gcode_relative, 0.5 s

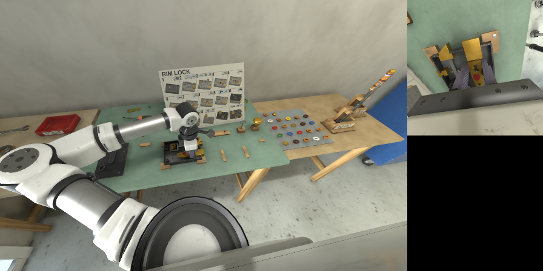R 592 -18 27, 0 0 -100, -100 -1 0, 30. Base. Head -10 50. Camera 246 -13 549, 63 -11 -77, -17 -99 0

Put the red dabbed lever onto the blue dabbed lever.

G91 G1 X0.1 Y0.0 Z-0.8 A0.0 B0.0 C0.0 S45.0
